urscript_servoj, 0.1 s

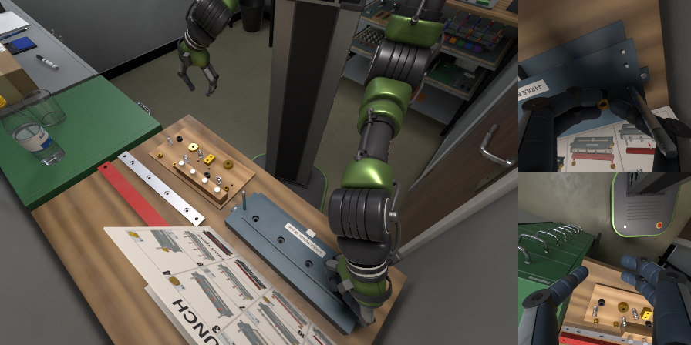R joints 1 -52 134 -41 -82 -88, 147 -293 103, 0 -1 -100, -5 100 -1, 42, tips 0 -30 146, 12 29 147, -12 29 146. L joints -4 11 80 -30 -64 -127, 583 234 50, 0 -1 -100, 75 66 0, 8, tips 0 14 129, 12 -11 131, -12 -11 130. Torso joints 767. Base. Camera 733 97 604, -55 -17 -82, -33 95 2
servoj([0.0199, -0.9047, 2.3458, -0.7096, -1.4261, -1.5389]) # right
rq_move(170) # right
set_thumb([0.000, -0.030, 0.146]) # right
set_index([0.012, 0.029, 0.147]) # right
set_middle([-0.012, 0.029, 0.146]) # right
servoj([-0.0719, 0.1909, 1.3896, -0.5322, -1.1133, -2.2198]) # left
rq_move(238) # left
set_thumb([0.000, 0.014, 0.129]) # left
set_index([0.012, -0.011, 0.131]) # left
set_middle([-0.012, -0.011, 0.130]) # left
set_torso([0.767])
set_base([0.000, 0.000, 0.0000])

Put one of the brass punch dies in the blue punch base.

servoj([0.0185, -0.9049, 2.3458, -0.7100, -1.4268, -1.5378]) # right
servoj([-0.0660, 0.1829, 1.3949, -0.5251, -1.0992, -2.2342]) # left
rq_move(241) # left
set_thumb([0.000, 0.013, 0.130]) # left
set_index([0.012, -0.011, 0.130]) # left
set_middle([-0.012, -0.010, 0.130]) # left
set_base([0.000, 0.000, 0.0002])
